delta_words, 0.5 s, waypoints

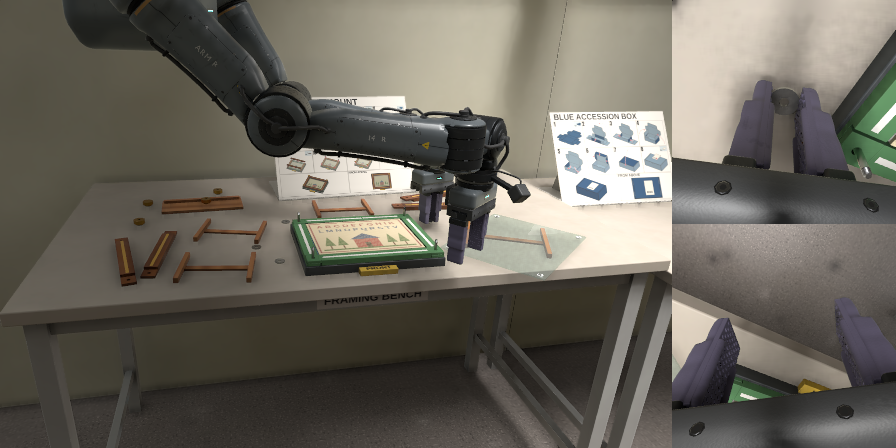R 248 388 869, 0 100 0, -64 0 -77, 71. L 244 456 1216, 0 100 0, -89 0 -46, 20. Base. Camera 485, 1 37 93, 100 -3 0

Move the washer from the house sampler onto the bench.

R right 0 L right 1 down 16 tipaway 0 open 12 B500500500
